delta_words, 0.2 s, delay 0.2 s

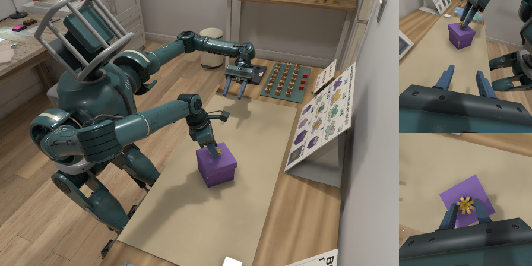R 29 707 726, 36 93 3, 10 0 -100, 40. L 113 683 1016, -34 51 -79, -92 -1 39, 51. Base. Camera 837, -2 66 75, 100 3 0

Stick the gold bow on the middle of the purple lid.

R right 2 down 12 near 1 close 5 L right 0
